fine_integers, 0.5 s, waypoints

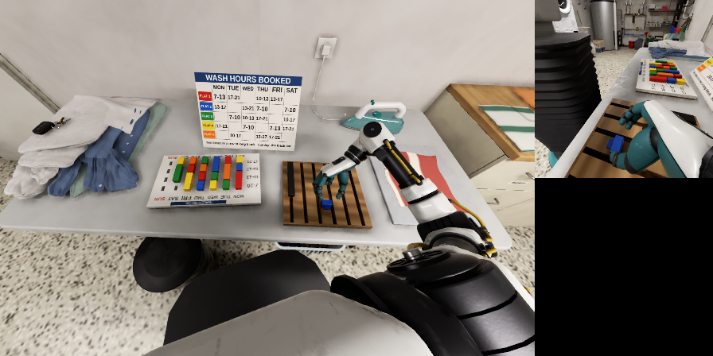R 315 -332 818, -54 19 -82, 33 94 0, 46, tips 15 16 124, 24 77 125, 6 77 125, -10 40 66, -22 39 59. Base. Head -17 52. Camera 105 -27 1363, 52 -18 -84, -30 -95 2
31534,-33175,81844,-4259,-25002,-1380,4646,1512,1588,12444,2370,7725,12515,581,7744,12535,-971,4021,6595,-2157,3894,5929,0,0,0,-3017,9015

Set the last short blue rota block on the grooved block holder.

30800,-32943,78039,-4426,-24967,-1444,4639,1522,1572,12449,2367,7783,12517,578,7749,12531,-980,4018,6526,-2123,3940,5848,-3,0,5,-3004,8993
